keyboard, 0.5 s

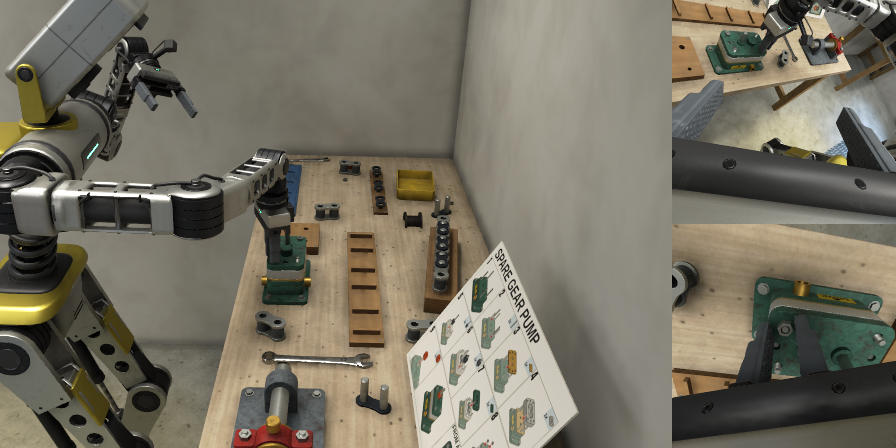R -121 720 1220, 0 100 0, -37 0 93, 22. L -366 477 1458, 57 47 -67, -56 -37 -74, 110. Base. Camera 826, 1 47 88, 100 -2 0

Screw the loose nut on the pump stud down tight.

R> d1 e9 x22
